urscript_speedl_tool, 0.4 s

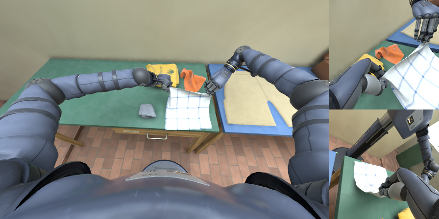R 258 474 408, -30 95 2, -60 -17 -78, 0, tips 13 45 125, 22 52 126, 3 50 126, -12 47 122, -28 49 109. L 23 473 424, 30 96 -2, -46 12 -88, 0, tips 14 -45 122, 21 -57 125, 4 -55 124, -13 -52 122, -28 -54 109. Base. Head 3 58. Camera 1396, 0 85 53, 100 0 0

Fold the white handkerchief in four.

speedl(in_tool([-0.005, -0.013, 0.009, -0.01, 0.00, -0.02]), a=5) # right
rq_move(255) # right
set_thumb([0.000, 0.000, 0.000]) # right
set_index([0.000, 0.000, 0.000]) # right
set_middle([0.000, 0.000, 0.000]) # right
set_ring([0.000, 0.000, 0.000]) # right
set_little([0.000, 0.000, 0.000]) # right
speedl(in_tool([-0.010, -0.010, 0.010, 0.01, 0.03, 0.00]), a=5) # left
rq_move(255) # left
set_thumb([0.000, 0.000, 0.000]) # left
set_index([0.000, 0.000, 0.000]) # left
set_middle([0.000, 0.000, 0.000]) # left
set_ring([0.000, 0.000, 0.000]) # left
set_little([0.000, 0.000, 0.000]) # left
set_base([0.000, 0.000, 0.000])
set_head([0.00, 0.00])
